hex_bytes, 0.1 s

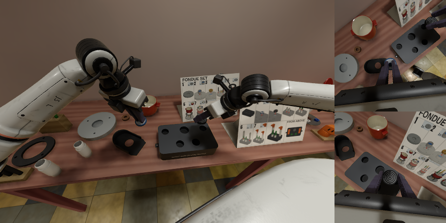R 161 380 376, -28 86 43, 84 0 54, 54. L -108 321 310, 12 95 28, 91 0 -41, 12. Base. Head -25 42. Camera 551, 0 67 74, 100 0 0

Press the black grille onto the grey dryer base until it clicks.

800800800800800800B10800800800800800800EFF80080076A800800
